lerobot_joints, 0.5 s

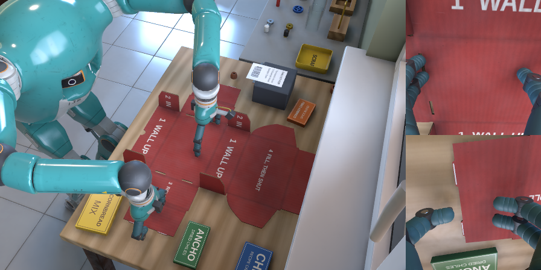R joints 121 69 -82 74 106 -87 -70, 621 -271 15, -2 10 -99, -20 98 10, 44, tips 0 -31 130, 12 30 130, -12 30 130. L joints 134 43 -92 76 -73 83 -20, 592 40 18, 1 0 -100, 19 -98 0, 117, tips 0 66 146, 12 -68 146, -12 -67 146. Torso joints 295. Base. Camera 1011 -631 1000, -34 53 -78, 84 54 0
{"right_j1.pos": 121.0, "right_j2.pos": 69.5, "right_j3.pos": -82.3, "right_j4.pos": 74.4, "right_j5.pos": 105.6, "right_j6.pos": -87.0, "right_j7.pos": -69.7, "right_grip.pos": 35, "right_thumb_x.pos": 0.0, "right_thumb_y.pos": -31.0, "right_thumb_z.pos": 129.5, "right_index_x.pos": 11.5, "right_index_y.pos": 30.1, "right_index_z.pos": 130.5, "right_middle_x.pos": -11.5, "right_middle_y.pos": 29.8, "right_middle_z.pos": 130.2, "left_j1.pos": 133.9, "left_j2.pos": 43.3, "left_j3.pos": -92.2, "left_j4.pos": 75.8, "left_j5.pos": -73.5, "left_j6.pos": 82.7, "left_j7.pos": -20.1, "left_grip.pos": 92, "left_thumb_x.pos": 0.0, "left_thumb_y.pos": 66.5, "left_thumb_z.pos": 145.6, "left_index_x.pos": 11.5, "left_index_y.pos": -67.7, "left_index_z.pos": 146.4, "left_middle_x.pos": -11.5, "left_middle_y.pos": -66.8, "left_middle_z.pos": 145.9, "t1.pos": 295.4, "forward.pos": 0.0, "left.pos": 0.0, "turn_left.pos": 0.0}

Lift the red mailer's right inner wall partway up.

{"right_j1.pos": 120.2, "right_j2.pos": 69.1, "right_j3.pos": -82.9, "right_j4.pos": 74.2, "right_j5.pos": 105.6, "right_j6.pos": -85.9, "right_j7.pos": -69.9, "right_grip.pos": 35, "right_thumb_x.pos": 0.0, "right_thumb_y.pos": -31.3, "right_thumb_z.pos": 129.7, "right_index_x.pos": 11.5, "right_index_y.pos": 30.3, "right_index_z.pos": 130.4, "right_middle_x.pos": -11.5, "right_middle_y.pos": 29.3, "right_middle_z.pos": 130.2, "left_j1.pos": 132.0, "left_j2.pos": 43.5, "left_j3.pos": -92.8, "left_j4.pos": 76.4, "left_j5.pos": -74.1, "left_j6.pos": 80.9, "left_j7.pos": -20.1, "left_grip.pos": 90, "left_thumb_x.pos": 0.0, "left_thumb_y.pos": 65.4, "left_thumb_z.pos": 146.1, "left_index_x.pos": 11.5, "left_index_y.pos": -66.6, "left_index_z.pos": 146.3, "left_middle_x.pos": -11.5, "left_middle_y.pos": -65.6, "left_middle_z.pos": 146.8, "t1.pos": 297.4, "forward.pos": 0.0, "left.pos": 0.0, "turn_left.pos": 0.0}
